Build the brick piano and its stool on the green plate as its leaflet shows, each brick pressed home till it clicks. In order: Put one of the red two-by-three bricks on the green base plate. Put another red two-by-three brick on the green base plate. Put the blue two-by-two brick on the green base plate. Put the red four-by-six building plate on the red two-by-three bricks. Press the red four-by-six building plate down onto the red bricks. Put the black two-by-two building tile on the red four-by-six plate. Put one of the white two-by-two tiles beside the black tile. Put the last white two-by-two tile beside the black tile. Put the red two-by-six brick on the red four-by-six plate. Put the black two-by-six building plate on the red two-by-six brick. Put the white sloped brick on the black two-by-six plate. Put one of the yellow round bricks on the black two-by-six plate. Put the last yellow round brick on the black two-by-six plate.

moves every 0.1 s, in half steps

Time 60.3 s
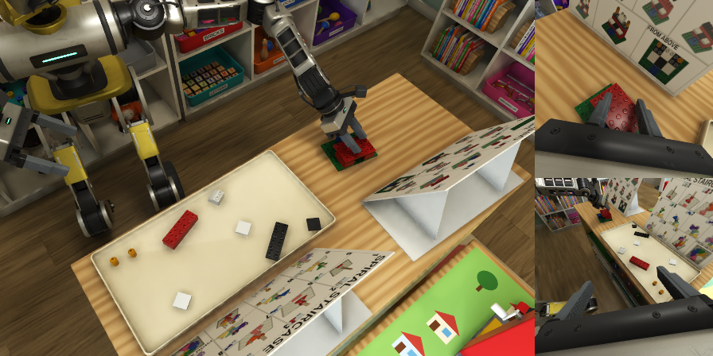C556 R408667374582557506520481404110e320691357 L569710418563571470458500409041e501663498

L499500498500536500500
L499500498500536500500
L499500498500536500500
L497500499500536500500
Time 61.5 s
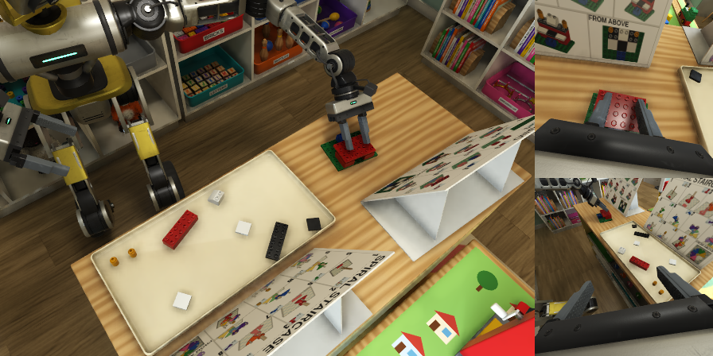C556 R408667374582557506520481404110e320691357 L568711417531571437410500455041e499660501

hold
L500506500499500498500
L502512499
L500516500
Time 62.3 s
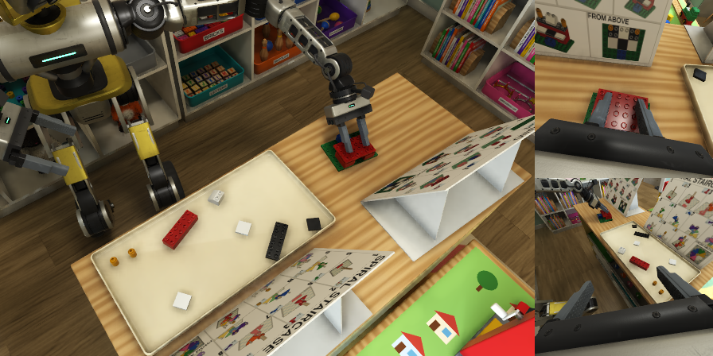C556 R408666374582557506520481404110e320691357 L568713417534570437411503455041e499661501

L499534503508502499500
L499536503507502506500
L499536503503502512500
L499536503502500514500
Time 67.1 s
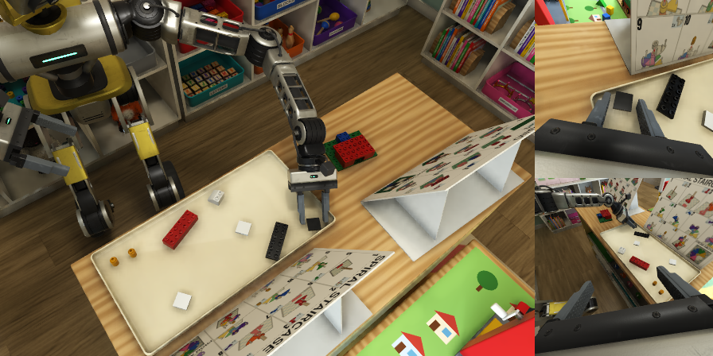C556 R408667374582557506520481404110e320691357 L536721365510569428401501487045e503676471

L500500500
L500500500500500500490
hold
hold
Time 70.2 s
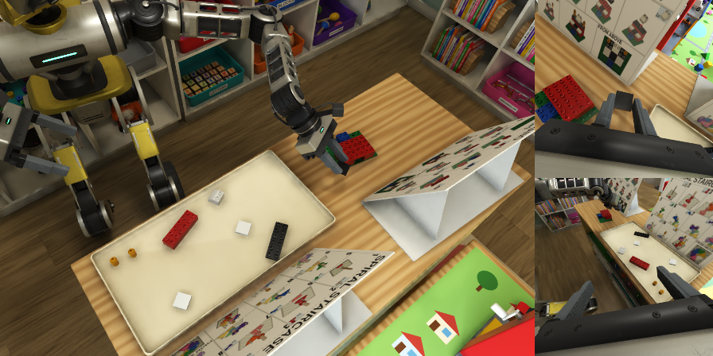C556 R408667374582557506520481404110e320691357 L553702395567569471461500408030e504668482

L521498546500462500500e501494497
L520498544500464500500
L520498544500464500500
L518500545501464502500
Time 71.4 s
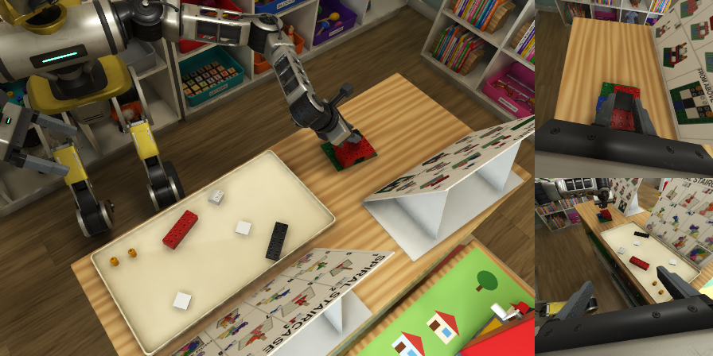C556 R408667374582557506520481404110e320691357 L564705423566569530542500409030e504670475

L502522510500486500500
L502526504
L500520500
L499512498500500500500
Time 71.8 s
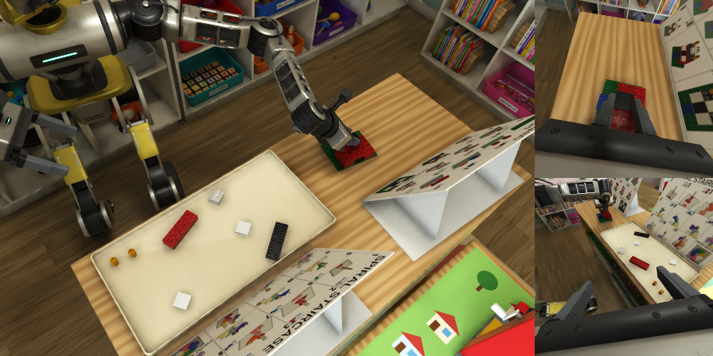C556 R408667374582557506520481404110e320691357 L564710423564569533545500411030e504671474

hold
hold
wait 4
L500506500
L498514501
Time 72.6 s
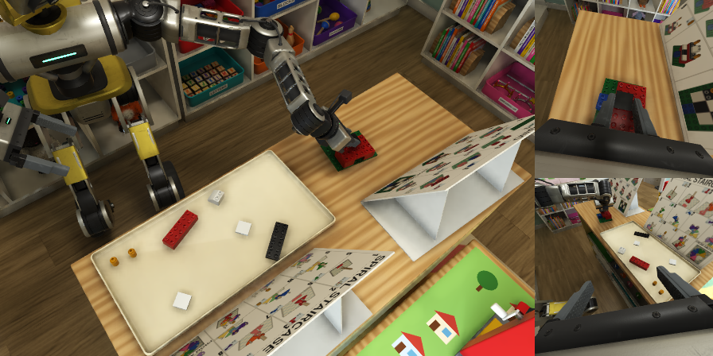C556 R408667374582557506520481404110e320691357 L564711423564569532545500411030e504672473

L497514499503500501500
L499510498
L500508500
L501506502
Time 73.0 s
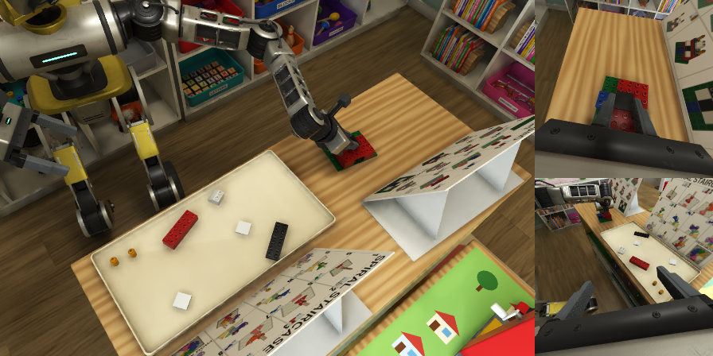C556 R408667374582557506520481404110e320691357 L564713423564569533545501411030e504672473

L499504503
L498504501
hold
L499504498
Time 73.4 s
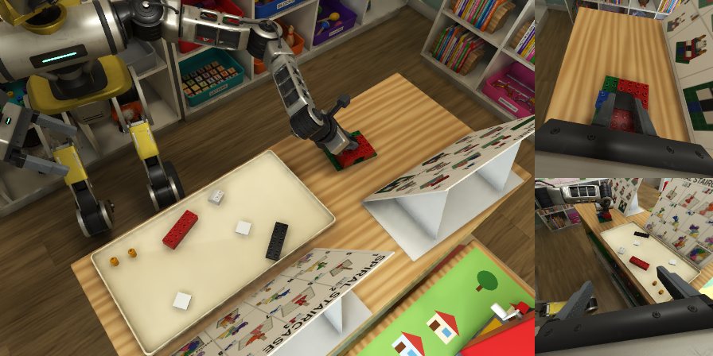C556 R408667374582557506520481404110e320691357 L564714424564569533545501411030e504673473

L501504497
L504504498
L502506499
L500508500498500501500
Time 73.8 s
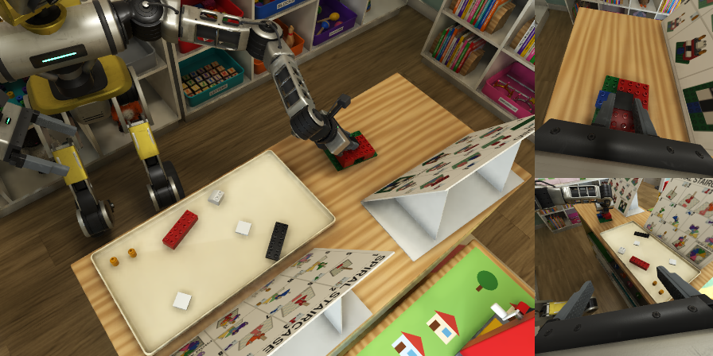C556 R408667374582557506520481404110e320691357 L564714423564569533545501411030e504673473

L500506500
L500502500
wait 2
L500502500501500502510
hold
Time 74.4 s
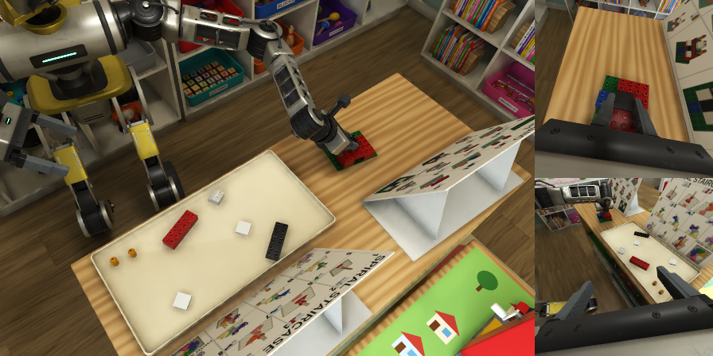C556 R408667374582557506520481404110e320691357 L564714424564569533546501411041e504673473

hold
hold
L500500500
L506490504499502498500
L514482507499502498471
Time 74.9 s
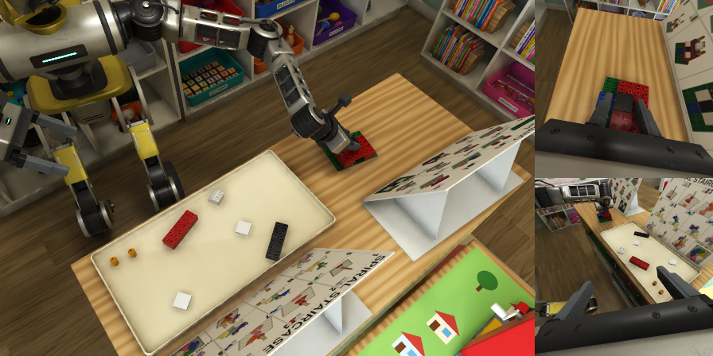C556 R408667374582557506520481404110e320691357 L565712424565569533545500411040e504672473

L511484506
hold
hold
L500502500
L500512500
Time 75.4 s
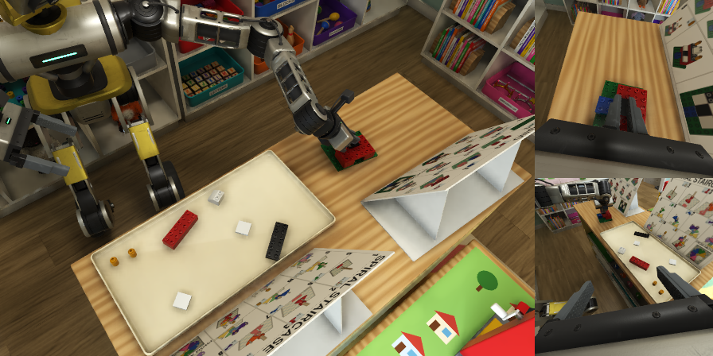C556 R408667374582557506520481404110e320691357 L566711424565569532545500411011e504672474

L500522500
L500522500499500503500
L497524499
L499520498
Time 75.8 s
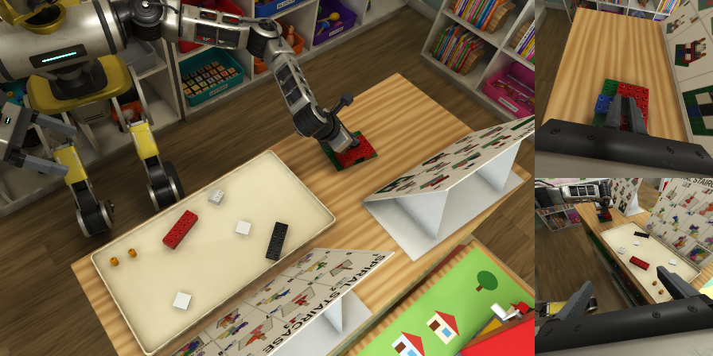C556 R408667374582557506520481404110e320691357 L566713424565569532545499411011e504672474

hold
L501510502
L501502502501502502500
hold
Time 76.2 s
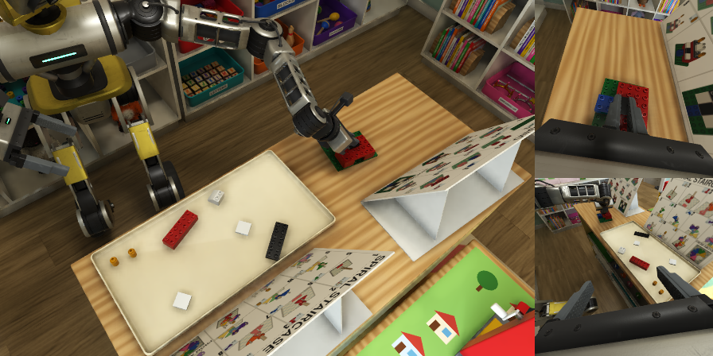C556 R408667374582557506520481404110e320691357 L566713424565569532545500411011e504672474

hold
hold
L500490500
L497478499500500500534
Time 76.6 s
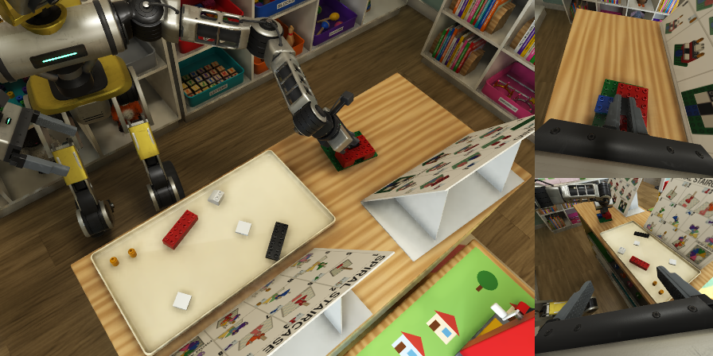C556 R408667374582557506520481404110e320691357 L566712424565569532544500410011e504672474

L490472492500504500500
L480476480500512500500
L465480466500516500500
L451482454500518500500
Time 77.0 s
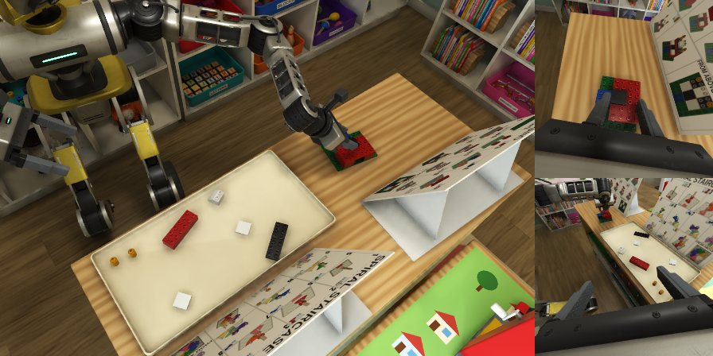C556 R408667374582557506520481404110e320691357 L560707419568569526536500407045e504671475

L436486441501520502500e501496482
L427488436501520502500
L424492433500520500500
L423494432500520500500
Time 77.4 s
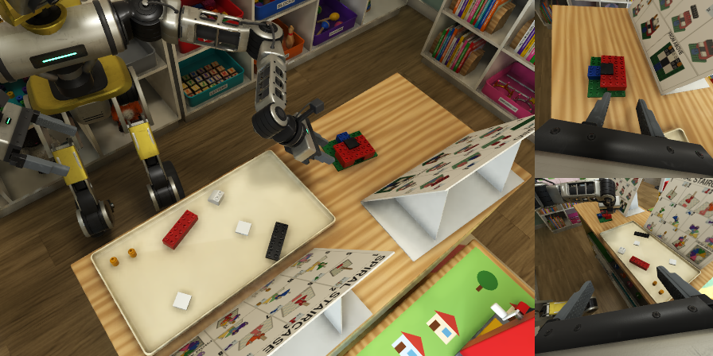C556 R408667374582557506520481404110e320691357 L544704404571569515520500402045e504671469

L423496432500518500500e496494453
L424498433500518500500e496484453
L426500433501520502500e495476450
L424502433501520502500e492478449
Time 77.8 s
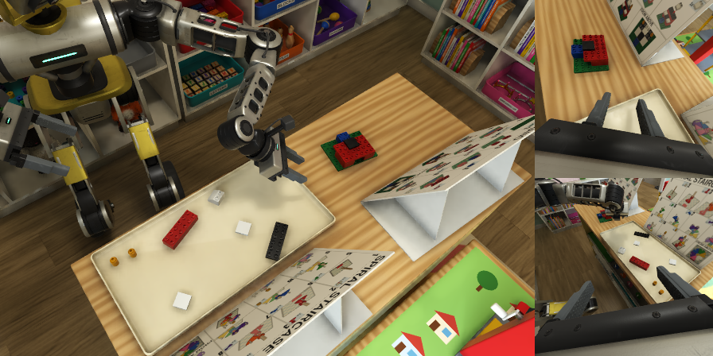C556 R408667374582557506520481404110e320691357 L527704389572569505506501400045e503668459

L423502432498520501500e488482444
L423504432498520501500e484478441
L423506432501520502500e480476437
L424508433501520502500
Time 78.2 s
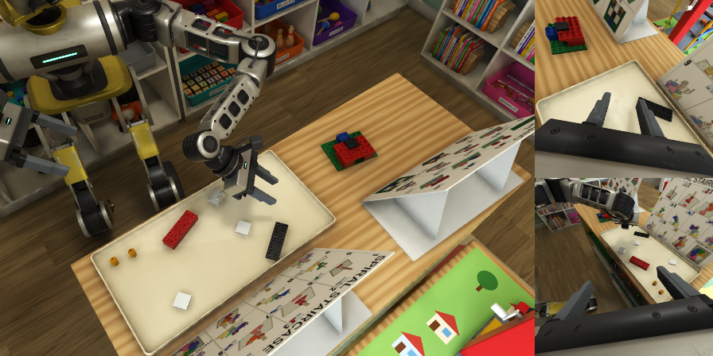C556 R408667374582557506520481404110e320691357 L512705376572570495492500400045e500664446

L425512437500518500500e475492445
L432514441500518500500e471492445
L445520450498518501500e478496462
L460528465499514503500e485510476
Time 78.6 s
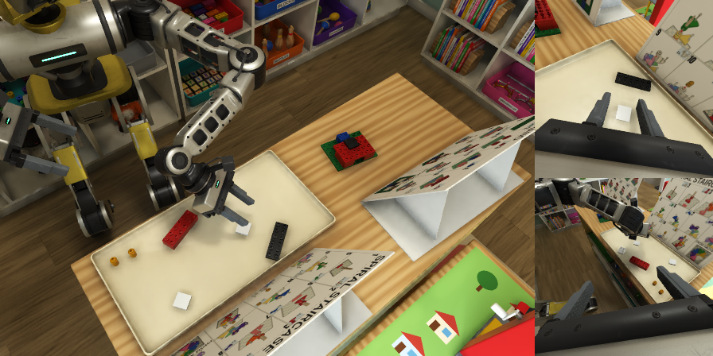C556 R408667374582557506520481404110e320691357 L496709362570570484477500403045e494662434

L478530481501508502500e489518485
L493526494e495512494
L500520500
L500510500
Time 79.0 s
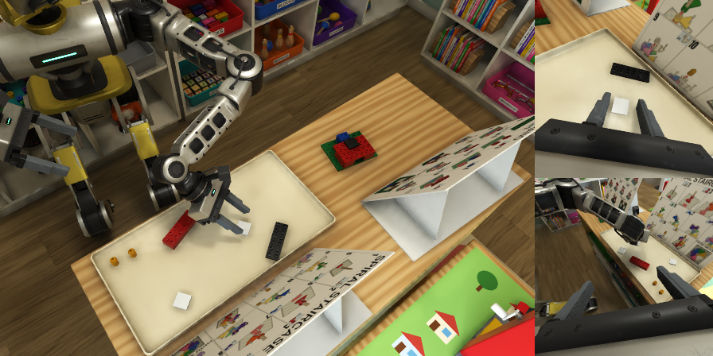C556 R408667374582557506520481404110e320691357 L494714361569570483475500403045e492665432

L500502500
hold
hold
L504516500499502498500
L509530500
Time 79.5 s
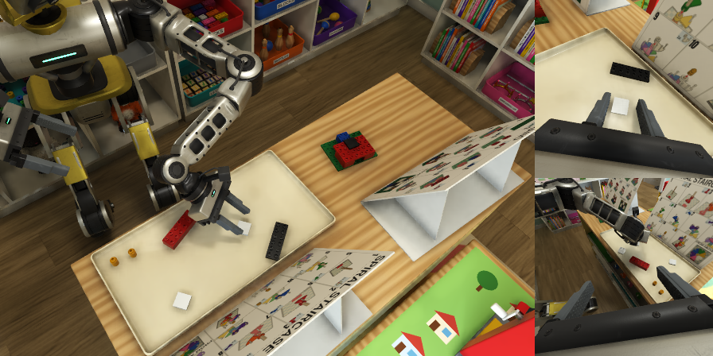C556 R408667374582557506520481404110e320691357 L494715361569570482475500403045e492666432

L507532501
L503526501
L500516500
hold
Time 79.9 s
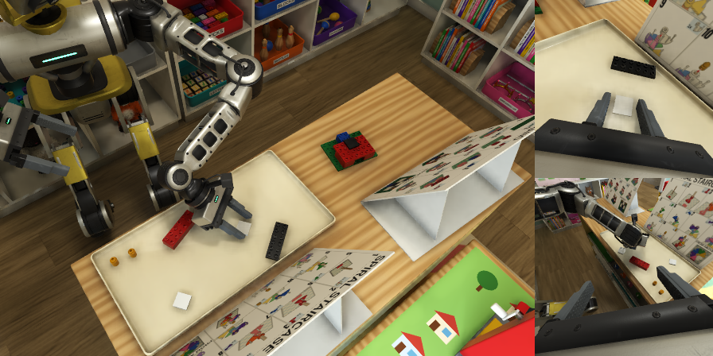C556 R408667374582557506520481404110e320691357 L495721361569570482474500403045e492669433

hold
L500500500500500500490
hold
L500500500500500500464
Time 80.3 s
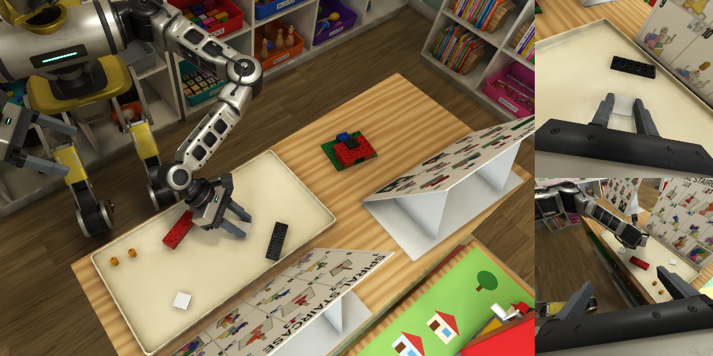C556 R408667374582557506520481404110e320691357 L495721361569570482474500403035e492669433

hold
hold
hold
L500490500
L500478500
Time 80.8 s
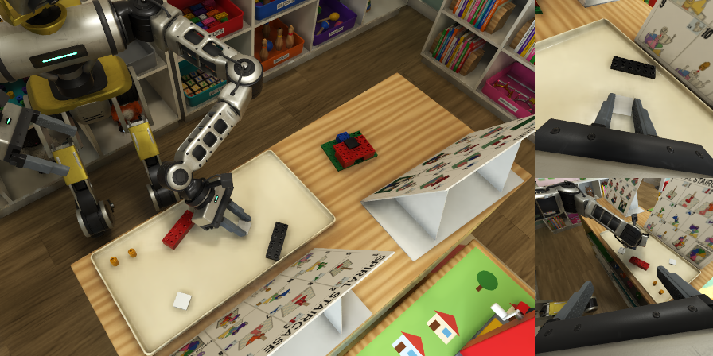C556 R408667374582557506520481404110e320691357 L495720361570570482474500403030e492668433

L500468500
L503464501
L514460511500494500500
L527458525500486500500
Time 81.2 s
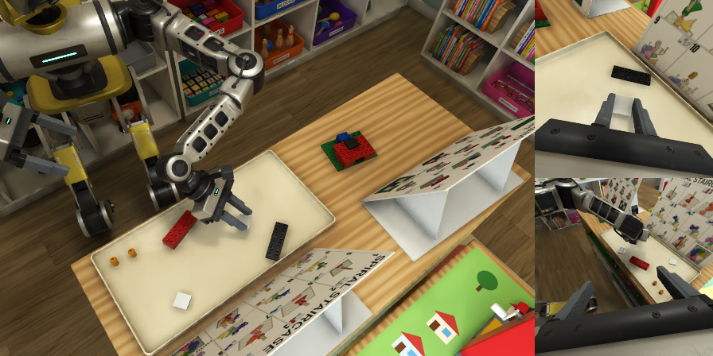C556 R408667374582557506520481404110e320691357 L497712362570570483476500403030e493665434

L547462545500482500500
L563468557500480500500
L572474566500478500500
L574480567500476500500
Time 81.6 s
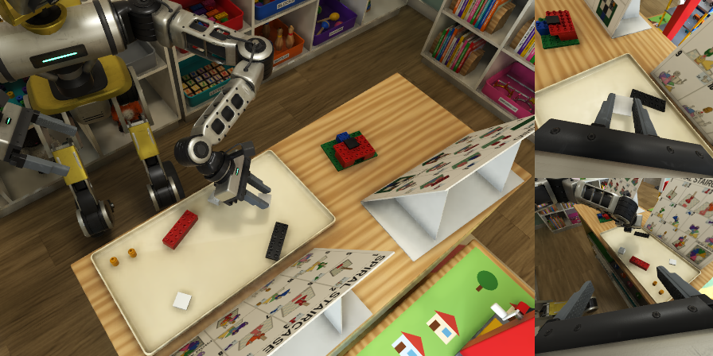C556 R408667374582557506520481404110e320691357 L509705374571570493491500400030e499662444

L575484569500478500500e523484555
L575488569500478500500
L573492570500478500500
L575494569502478499500
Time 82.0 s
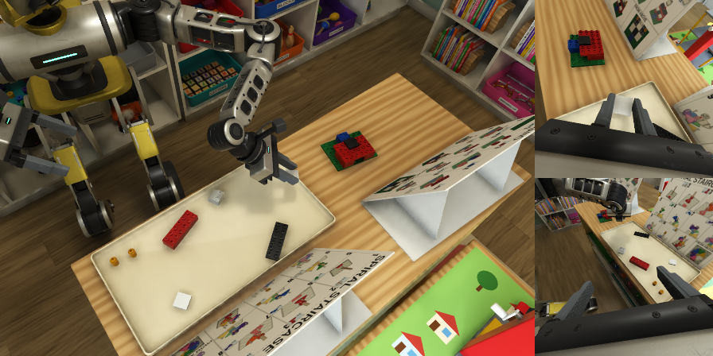C556 R408667374582557506520481404110e320691357 L526702389571570505508499400030e503660456

L575496569502478499500
L575498569500478500500
L575500569500478500500
L573502568500478500500
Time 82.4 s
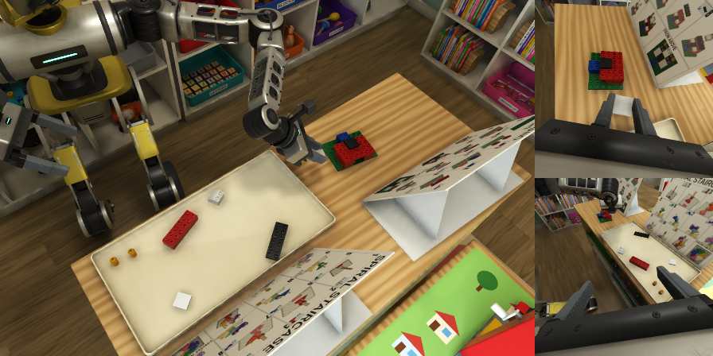C556 R408667374582557506520481404110e320691357 L543702405569570518525500403030e505660467

L569506565500478500500
L565510561499478498500
L551518549499480498500
L536526536500484500500e500500509
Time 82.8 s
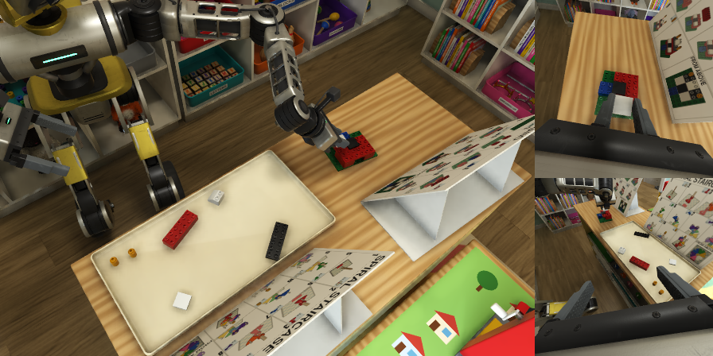C556 R408667374582557506520481404110e320691357 L555703417566570528539499408030e505661473

L520528520
L507526506500498500500
L500520500
L499510498
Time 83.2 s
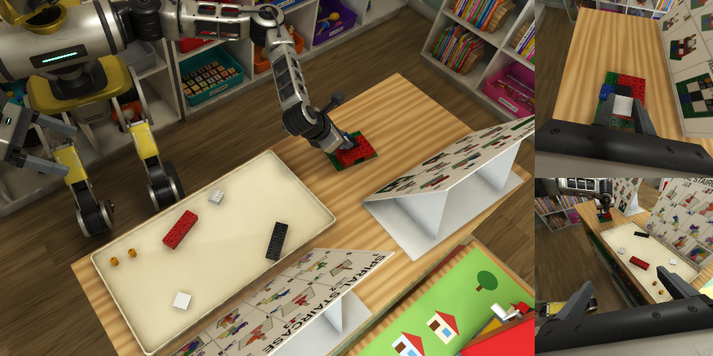C556 R408667374582557506520481404110e320691357 L559710421564570531544500410030e505662472

L499504498
hold
hold
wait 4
L498506501
